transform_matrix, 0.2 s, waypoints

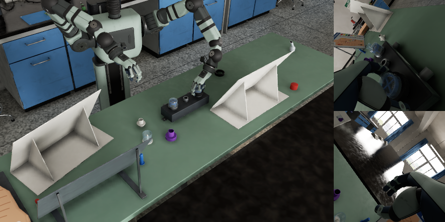R 555 -112 308, 31 12 -94, 88 35 33, 29, tips 12 18 104, 20 60 105, 5 60 105, -8 34 56. L 482 268 74, 0 -1 -100, -26 97 -1, 63, tips 13 -1 105, 19 -77 105, 5 -77 105, -8 -34 55. Base. Camera 1681 -562 1097, -69 37 -62, 47 88 0
right matrix: -0.369 0.877 0.308 0.555 0.929 0.348 0.123 -0.112 0.000 0.332 -0.943 0.308; gripper: 0.029; thumb: 0.012 0.018 0.104; index: 0.020 0.060 0.105; middle: 0.005 0.060 0.105; ring: -0.008 0.034 0.056
left matrix: -0.966 -0.257 0.003 0.482 -0.257 0.966 -0.014 0.268 0.001 -0.014 -1.000 0.074; gripper: 0.063; thumb: 0.013 -0.001 0.105; index: 0.019 -0.077 0.105; middle: 0.005 -0.077 0.105; ring: -0.008 -0.034 0.055
base: 0.000 0.000 0.000

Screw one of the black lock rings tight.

right matrix: -0.369 0.877 0.309 0.555 0.929 0.348 0.124 -0.112 0.001 0.332 -0.943 0.308; thumb: 0.012 0.018 0.105
left matrix: -0.756 -0.655 0.008 0.482 -0.655 0.756 -0.013 0.267 0.002 -0.015 -1.000 0.074; thumb: 0.012 -0.001 0.105; index: 0.020 -0.077 0.105
